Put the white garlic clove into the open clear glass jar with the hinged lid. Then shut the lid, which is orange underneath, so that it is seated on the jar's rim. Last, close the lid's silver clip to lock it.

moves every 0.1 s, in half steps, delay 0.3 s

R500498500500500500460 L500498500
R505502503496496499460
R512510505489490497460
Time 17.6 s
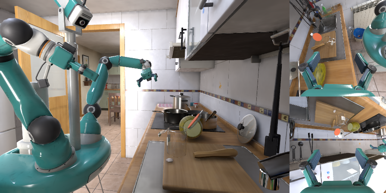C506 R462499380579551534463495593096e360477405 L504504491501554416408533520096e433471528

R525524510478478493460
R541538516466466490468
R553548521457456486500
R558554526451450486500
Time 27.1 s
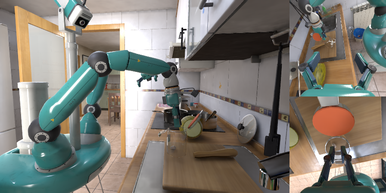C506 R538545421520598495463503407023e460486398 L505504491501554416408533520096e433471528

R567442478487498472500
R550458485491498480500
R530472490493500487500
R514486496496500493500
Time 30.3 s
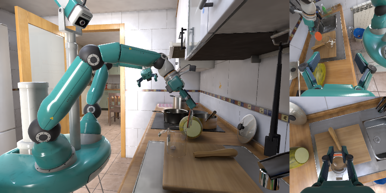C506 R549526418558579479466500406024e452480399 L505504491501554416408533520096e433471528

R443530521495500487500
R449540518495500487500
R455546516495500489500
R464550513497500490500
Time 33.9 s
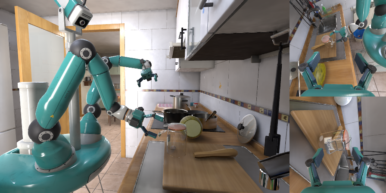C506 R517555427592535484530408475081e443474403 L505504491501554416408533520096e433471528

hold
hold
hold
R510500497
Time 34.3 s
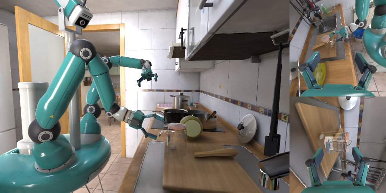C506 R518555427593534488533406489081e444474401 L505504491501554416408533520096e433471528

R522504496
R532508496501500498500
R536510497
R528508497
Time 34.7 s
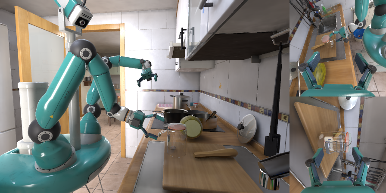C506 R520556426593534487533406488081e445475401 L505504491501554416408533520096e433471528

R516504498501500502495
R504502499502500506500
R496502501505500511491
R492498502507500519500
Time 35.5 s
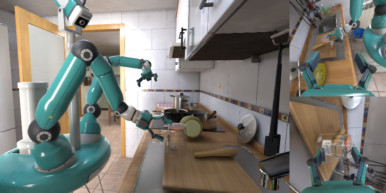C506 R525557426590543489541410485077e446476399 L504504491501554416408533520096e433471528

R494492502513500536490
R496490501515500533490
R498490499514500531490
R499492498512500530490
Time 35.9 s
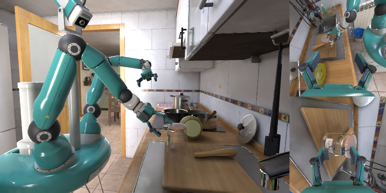C506 R524554426577564493561424478068e438472393 L504504491501554416408533520096e433471528

R501492498511500528490
R501492498511502526490
R503492497510502524490
R503494497507500519490
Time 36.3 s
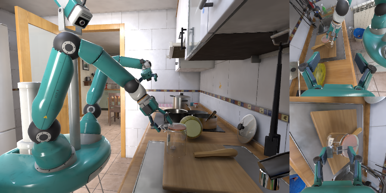C506 R524550426559580500577443472053e436471390 L504504491501554416408533520096e433471528

R503496497505500513490
R502498499
R500500500
hold
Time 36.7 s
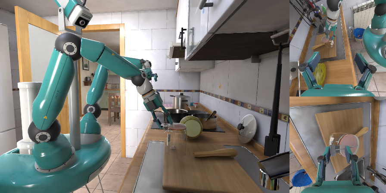C506 R525548426550587504583454469040e438472389 L505504491501554416408533520096e433471528

hold
R496498499
R490492501501500502540
R477478500501500502540
R465462499501500502540
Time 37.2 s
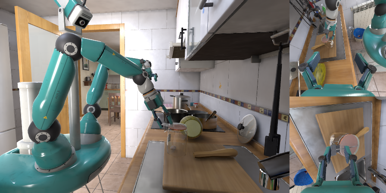C506 R525548426548587505584455468038e438472389 L505504491501554416408533520096e433471528

R448450497500500500540
R436444494500500500540
R432442491500500500530
R433446491
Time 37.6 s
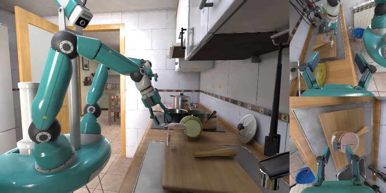C506 R520544426547588505584456468053e434471388 L505504491501554416408533520096e433471528

R448460491501500502500
R467474494
R485488498
hold
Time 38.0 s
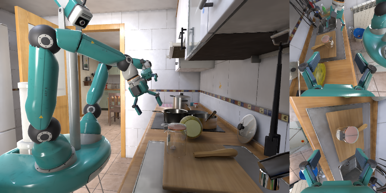C506 R506532424548588505584456468096e419468382 L505504491501554416408533520096e433471528

hold
hold
hold
hold
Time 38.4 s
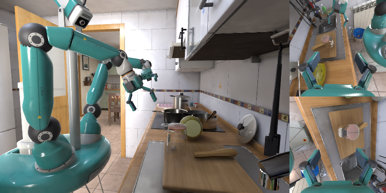C506 R502529423547588505584456468096e415468380 L505504491501554416408533520096e433471528

hold
hold
hold
hold
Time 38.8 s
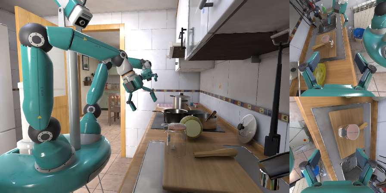C506 R502529423547588505584457468096e415468380 L505504491501554416408533520096e433471528

hold
hold
hold
hold
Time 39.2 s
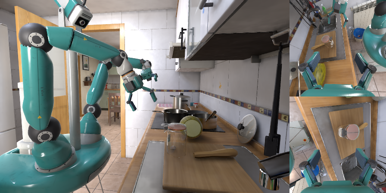C506 R502529423547588505584457468096e415468380 L505504491501554416408533520096e433471528

done
